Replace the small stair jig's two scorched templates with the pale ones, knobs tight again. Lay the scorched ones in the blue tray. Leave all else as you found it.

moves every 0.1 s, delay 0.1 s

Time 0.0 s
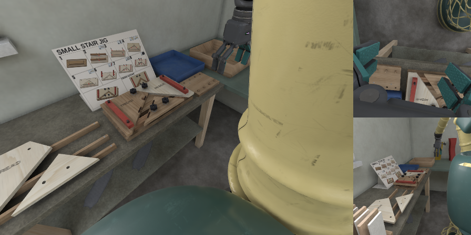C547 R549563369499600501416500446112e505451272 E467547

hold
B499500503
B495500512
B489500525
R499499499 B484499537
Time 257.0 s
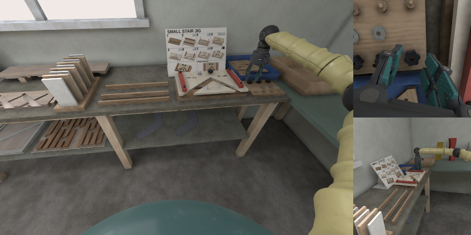C545 R618608445500600500404500528044e643561328 E498545

R500512499
R499505499
hold
R499499500500500500480
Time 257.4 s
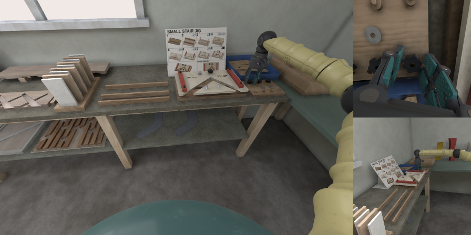C545 R618614445500600500404500528040e643564328 E498545

hold
hold
hold
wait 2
R499490500
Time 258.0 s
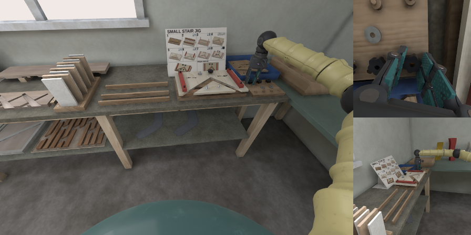C545 R618614445500600500404500528029e643564328 E498545

R499481500500499499500
R498475500500498499500
R497475500500497500500
R495477501500497500500
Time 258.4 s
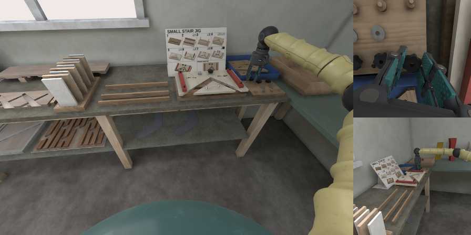C545 R617607445500600500404500527029e642561328 E498545

R492478502500498500500
R487481503500498500500
R481484504500497500500
R470488507500497500500
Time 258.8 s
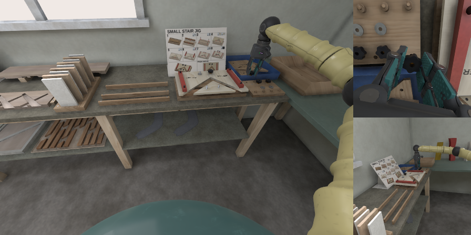C545 R614598446500600500403500523029e640557329 E498545

R460492510500497500500
R452496512500497500500
R449499513500497500500e473500519
R449500513501498500500e472503521
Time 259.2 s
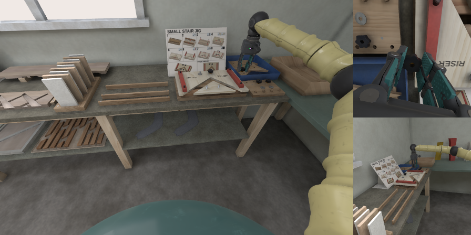C545 R598595450500600500402500518029e632554336 E498545

R449500513501498500500
R448499512501497500500
R448499512500497500500
R448499513500497500500
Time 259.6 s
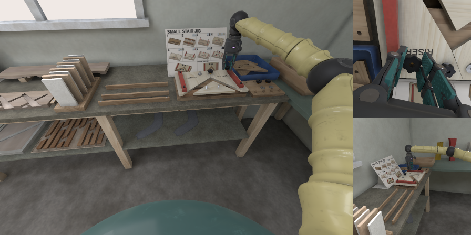C545 R576595456500600500401500515029e619554345 E498545

R449500513500497500500
R451500512501497500500
R454501511501497500500
R462504509
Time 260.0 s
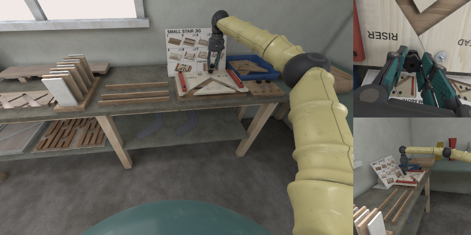C545 R554595462500600500401500510029e602554352 E498545

R470508507500498500500
R480508505500498500500
R488506503501498500500
R494502501
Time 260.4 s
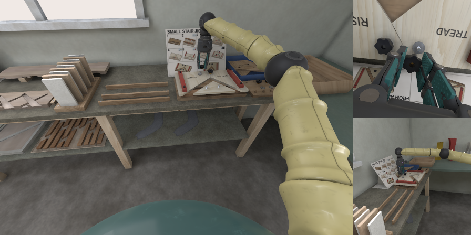C545 R541598465500600499400500507029e590555357 E498545

R498500500
hold
hold
R499500492
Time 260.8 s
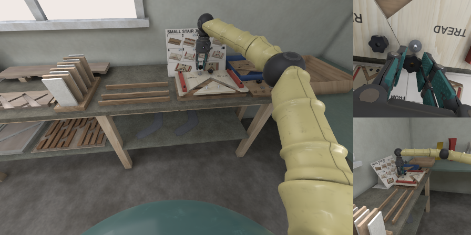C545 R540599466500600500400500506029e590555357 E498545

R498501486
R499502487
R500504491
R499506495
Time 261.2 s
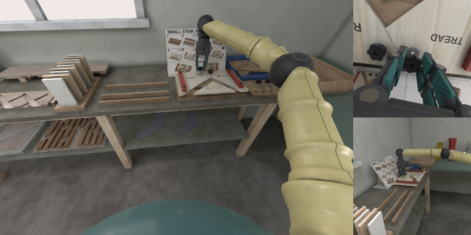C545 R539599461500600501400500506029e595555355 E498545

R499507498
R500509500
R499511500499503500500
R500505500500521500500
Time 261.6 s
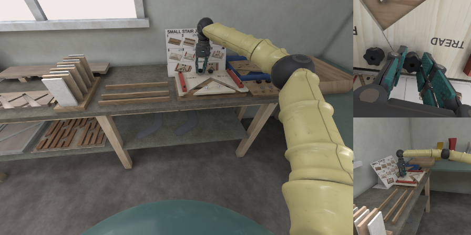C545 R539603460500600500400500507029e597556355 E498545

R499502500501541501500
R499502500501550501500e501502501
R499502500501552500500
R499502500501552501500
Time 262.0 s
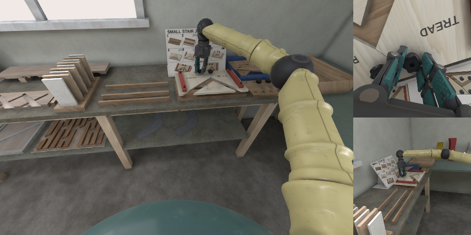C545 R539603461500600500421500561029e596556355 E498545

R499502500501552501500
R499502500501552500500
R499502500501552500500
R499501500501552500500
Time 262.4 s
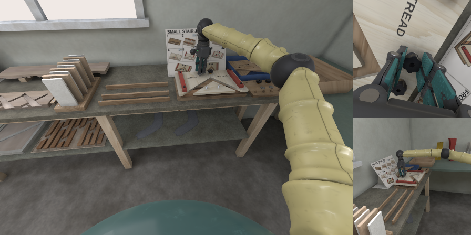C545 R539603461500600499486501599029e596555355 E498545

R499501500501552500500
R499501500501551500500
R499501500501551500500e502500499
R499501500502552499500
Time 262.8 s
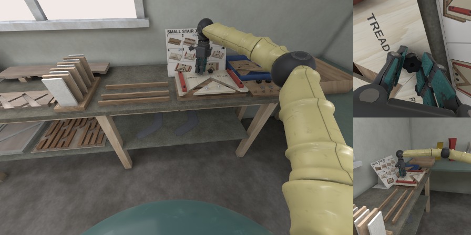C545 R539603461500600499559501581029e596554355 E498545

R499501499502552499500
R499501500501552500500e499486498
R499501500501552500500
R499501500501552499500
